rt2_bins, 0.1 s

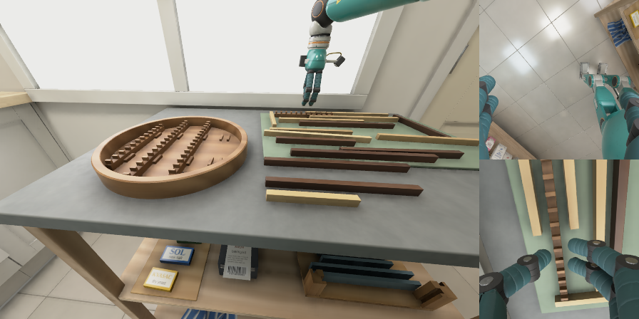R 408 -647 71, -2 2 -100, -58 81 3, 17, tips 0 -17 144, 12 17 146, -12 17 146. L 321 403 312, 0 -1 -100, 0 -100 1, 126, tips 0 75 145, 12 -74 147, -12 -74 147. Base. Head -46 33. Camera 171 -64 196, 59 -61 -54, -72 -70 0

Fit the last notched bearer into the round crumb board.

0 129 128 128 128 128 129 231 128 121 131 128 134 131 128 134 131 128 128 128 128 128 128 0 128 128 128 128 128 128 128 128 128 128 128 128 128 128
